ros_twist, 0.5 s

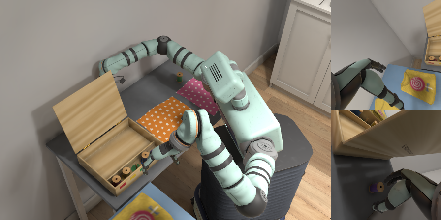R 651 -358 87, 20 -14 -97, 55 83 0, 58, tips 13 4 105, 18 74 105, 3 74 106. L 515 274 410, 0 0 -100, -100 0 0, 81, tips 13 10 103, 18 -89 104, 3 -90 105. Base. Camera 673 897 1332, -18 -66 -72, -96 28 -1

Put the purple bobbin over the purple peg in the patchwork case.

right_twist: {linear: {x: 0.057, y: 0.042, z: 0.008}, angular: {x: 0.00, y: -0.02, z: 0.13}}
right_gripper: {position: 0.057}
right_thumb: {thumb_x: 0.000, thumb_y: 0.000, thumb_z: 0.000}
right_index: {index_x: 0.000, index_y: 0.000, index_z: 0.000}
right_middle: {middle_x: 0.000, middle_y: 0.000, middle_z: 0.000}
left_twist: {linear: {x: -0.001, y: 0.001, z: 0.000}, angular: {x: 0.00, y: 0.00, z: 0.00}}
left_gripper: {position: 0.081}
left_thumb: {thumb_x: 0.000, thumb_y: 0.000, thumb_z: 0.000}
left_index: {index_x: 0.000, index_y: 0.000, index_z: 0.000}
left_middle: {middle_x: 0.000, middle_y: 0.000, middle_z: 0.000}
cmd_vel: {linear: {x: 0.000, y: 0.000}, angular: {z: 0.000}}
